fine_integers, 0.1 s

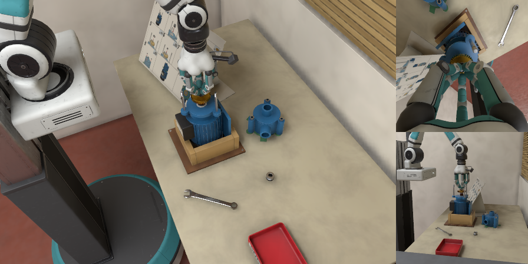R 449 -94 262, 0 0 -100, -100 0 0, 10, tips 0 -13 146, 12 -4 147, 8 10 146, -8 11 146, -12 -4 146. Base. Camera 230 -786 973, 17 60 -78, 93 -37 -8
44901,-9374,26189,-22215,22170,18,1000,0,-1285,14630,1237,-428,14678,777,1047,14650,-752,1075,14643,-1231,-360,14649,0,0,0

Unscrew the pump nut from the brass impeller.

44896,-9439,26250,-22061,22331,19,920,0,-1263,14616,1206,-426,14659,758,1047,14638,-734,1042,14619,-1187,-323,14618,-1,1,1
